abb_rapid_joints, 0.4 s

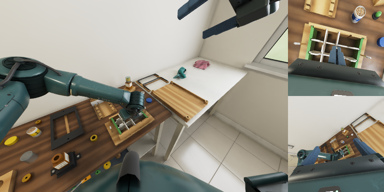R joints 93 57 -33 123 -87 89 60, 402 -177 479, 69 50 -52, 32 -86 -40, 110. L joints 98 10 -116 103 -109 80 128, 454 37 63, 38 22 -90, 51 -86 0, 3. Torso joints 365. Base. Camera 113 -9 501, 75 -8 -66, -11 -99 0
T_ROB_R: MoveAbsJ [92.7,56.7,-33.2,122.9,-87.5,88.8,60.5], vmax, fine, tool0;
T_ROB_R: g_MoveTo 110.0;
T_ROB_L: MoveAbsJ [98.3,9.7,-115.5,102.6,-109.5,79.6,127.8], vmax, fine, tool0;
T_ROB_L: g_MoveTo 3.0;
Set_torso [365.0];
Set_base [0.0,0.0,0.0];

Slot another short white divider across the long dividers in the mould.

T_ROB_R: MoveAbsJ [92.6,56.7,-33.2,122.8,-87.5,88.7,60.4], vmax, fine, tool0;
T_ROB_L: MoveAbsJ [97.4,9.4,-116.2,102.1,-110.3,79.0,128.2], vmax, fine, tool0;
T_ROB_L: g_MoveTo 0.0;
